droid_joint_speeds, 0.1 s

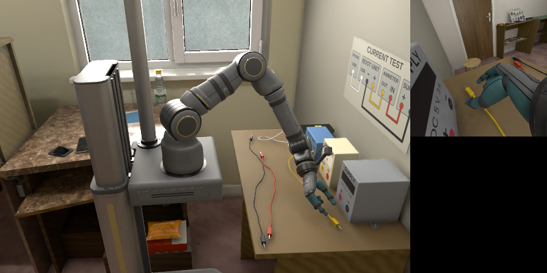R joints -21 53 -21 104 121 -52 33, 482 -165 40, 57 -56 -60, -72 -69 -4, 27, tips 12 12 105, 12 66 106, 5 37 62. Torso joints 573. Base. Camera 78 -905 693, 5 88 -47, 100 -7 -3

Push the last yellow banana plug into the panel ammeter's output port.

[0.00, 0.00, 0.00, 0.00, 0.00, 0.00, 0.00, 0.66, 0.000, 0.000, 0.000, 0.000, 0.000, 0.000, 0.000, 0.000, 0.000, 0.000, 0.000, 0.000, 0.00]
